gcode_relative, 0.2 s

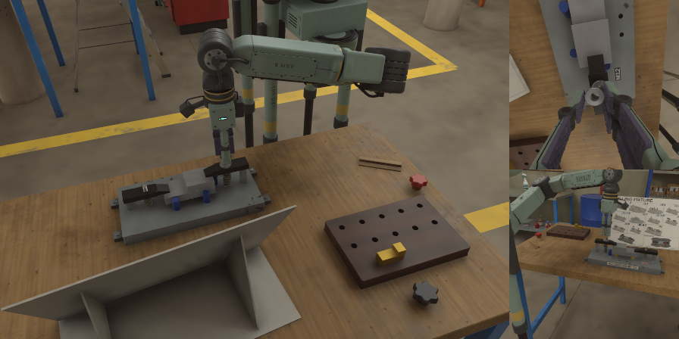R 479 -407 142, -1 1 -100, -98 20 1, 25. Base. Camera 1218 -601 731, -72 26 -65, 36 93 -2

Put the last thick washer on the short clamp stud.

G91 G1 X-4.5 Y-47.6 Z-3.6 A-0.3 B-0.2 C2.1 S15.4
